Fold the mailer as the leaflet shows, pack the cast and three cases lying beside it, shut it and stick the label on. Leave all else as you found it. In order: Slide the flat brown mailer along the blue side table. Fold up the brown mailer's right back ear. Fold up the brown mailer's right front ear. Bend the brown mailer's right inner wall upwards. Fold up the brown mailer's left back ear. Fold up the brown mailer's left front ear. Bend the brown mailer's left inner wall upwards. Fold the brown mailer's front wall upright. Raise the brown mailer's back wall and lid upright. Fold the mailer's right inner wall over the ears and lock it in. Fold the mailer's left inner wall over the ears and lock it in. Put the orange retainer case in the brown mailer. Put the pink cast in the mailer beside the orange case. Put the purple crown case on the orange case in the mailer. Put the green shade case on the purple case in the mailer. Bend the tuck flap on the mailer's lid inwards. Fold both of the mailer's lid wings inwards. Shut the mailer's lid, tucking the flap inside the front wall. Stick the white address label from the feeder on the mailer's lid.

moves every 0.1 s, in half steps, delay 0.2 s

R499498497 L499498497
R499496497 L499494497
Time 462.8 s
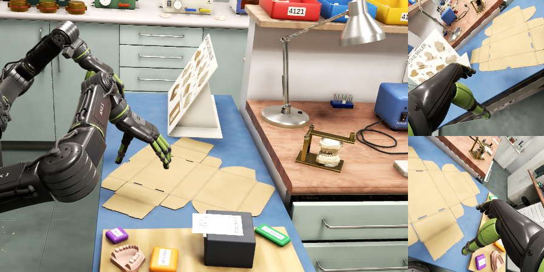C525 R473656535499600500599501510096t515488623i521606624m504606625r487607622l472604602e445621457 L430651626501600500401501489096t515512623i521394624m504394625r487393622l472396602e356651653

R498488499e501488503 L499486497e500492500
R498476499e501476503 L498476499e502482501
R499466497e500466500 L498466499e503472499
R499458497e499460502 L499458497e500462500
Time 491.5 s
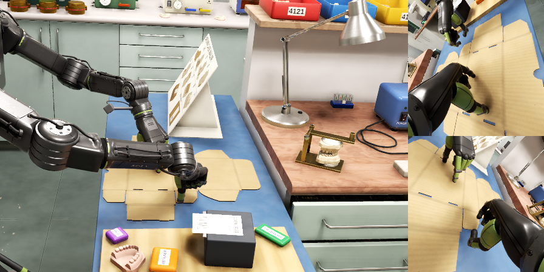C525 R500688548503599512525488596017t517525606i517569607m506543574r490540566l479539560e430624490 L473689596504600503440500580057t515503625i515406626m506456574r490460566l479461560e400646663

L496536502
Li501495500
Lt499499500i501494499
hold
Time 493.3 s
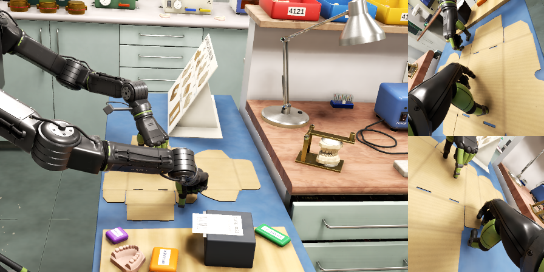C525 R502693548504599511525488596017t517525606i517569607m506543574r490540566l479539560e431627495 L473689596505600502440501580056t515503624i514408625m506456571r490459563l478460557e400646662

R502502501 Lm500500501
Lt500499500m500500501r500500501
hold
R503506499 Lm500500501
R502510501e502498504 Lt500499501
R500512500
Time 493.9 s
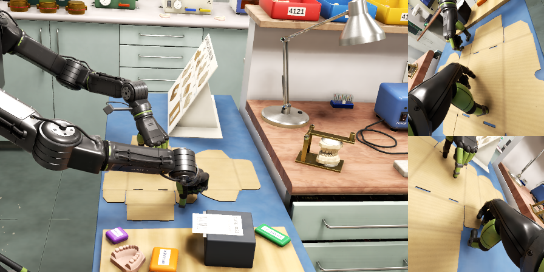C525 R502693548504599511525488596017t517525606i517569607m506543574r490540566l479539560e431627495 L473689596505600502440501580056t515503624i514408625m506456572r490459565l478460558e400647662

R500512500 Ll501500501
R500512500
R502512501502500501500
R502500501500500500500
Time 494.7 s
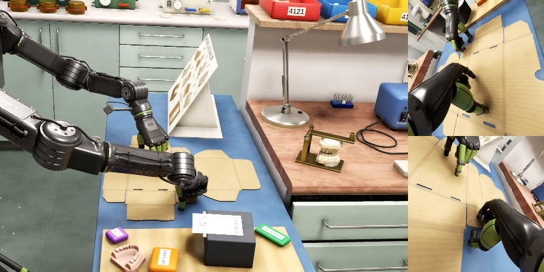C525 R501695549504599511525488596017t517524606i517569607m506543574r490540566l479539560e431627496 L473689596505600503440501580056t515503625i514408626m506456573r490459565l479461559e400646662

hold
R500504500502500501500
hold
R500506500
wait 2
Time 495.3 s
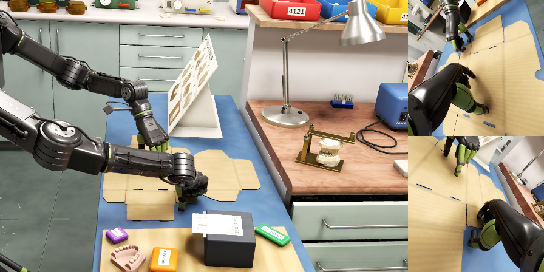C525 R501695549503599512525488596017t517525606i517569607m506543574r490540566l479539560e431628496 L473689596505600503440501580055t515503625i514408626m506456573r490459565l479461559e400646662

R501504506
R501504513
R500504517
R500504517
R501498513
R500492510
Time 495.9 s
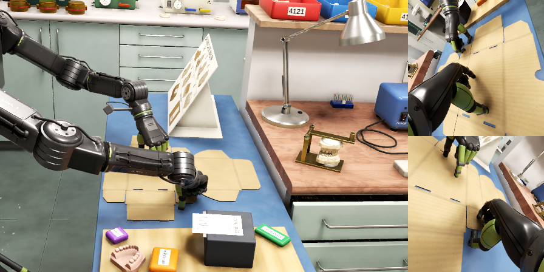C525 R501695551503599512525488596018t516524606i517569607m506543574r490540566l479539560e431628497 L473689596505600503440501580055t515503625i514408626m506456573r490459565l479461559e400646662

R502488508
R503484507
Rt502502498
hold
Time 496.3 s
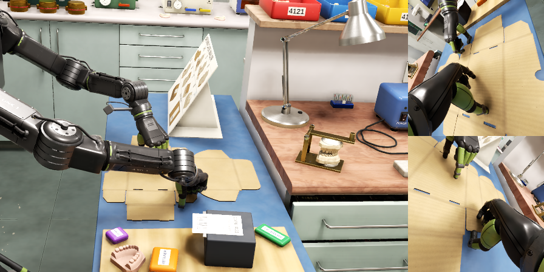C525 R501693551503599512525488596019t516523608i517569607m506543574r490540566l479539560e431627496 L473689596505600503440501580056t515503625i514408626m506456573r490459565l479461559e400646662

R501498506
Rt502503498
hold
hold
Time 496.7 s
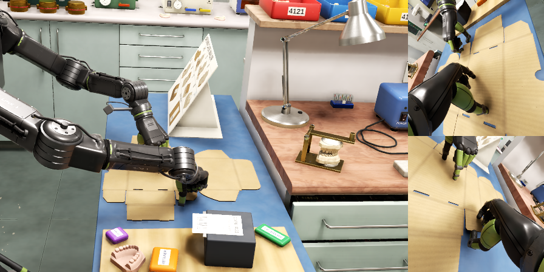C525 R501693551503599512525488596019t517523607i517569607m506543574r490540566l479539560e431626496 L473689596505600503440501580056t515503625i514408626m506456573r490459565l479461559e400646662

R500492510
R501486513t502503499
R501482516
R500480517
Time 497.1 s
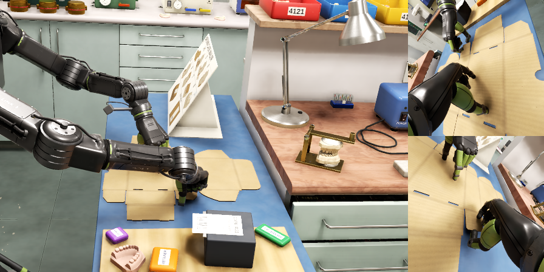C525 R501692551503599512525488596018t517523606i517569607m506543574r490540566l479539560e431626495 L473689596505600503440501580056t515503625i514408626m506456573r490459565l479461559e400646662

R501478520
R500480524500500500500
R499480526499500497500
R498482530499500494500t501504499
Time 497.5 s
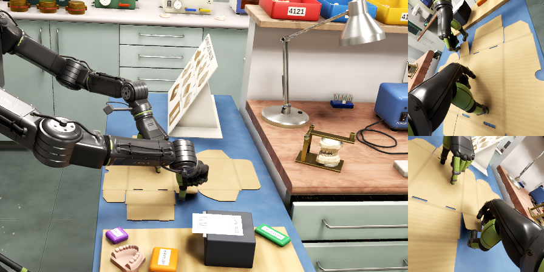C525 R501687553504599512525488596018t517524606i517569607m506543574r490540566l479539560e432624494 L473689596505600503440501580056t515503625i514408626m506456573r490459565l479461559e400646662

R498484538498502492500t501503500
R497486544498502489500e505484496
R497496551496502488500t500502501
R497506554495502487500t500501502
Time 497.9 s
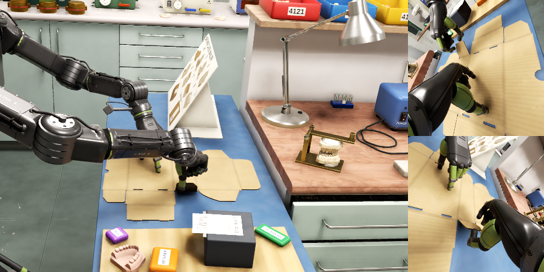C525 R501681560510599511525487596016t518526604i517569607m506543574r490540566l479539560e432620493 L473689596505600503440501580055t514503625i514408625m506456573r490459565l479461559e400646662

R496520555496502485500t499500503
R496534555496502485500t499498504
R497544551498502489500t498496504
R499540548t499497502
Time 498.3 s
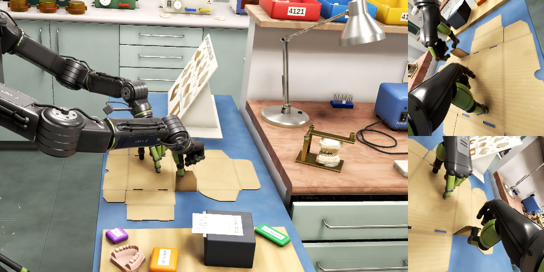C525 R500683569519598507525488596014t518528605i517569607m506543574r490540566l479539560e433620496 L473689596505600503440501580055t515502625i514407625m506456573r490459565l479461559e400646662

R500546536
R499542523499498502500t500498500e500520532
R494510508503496514500t500499500e500506517
R485474497507494525500e503492499
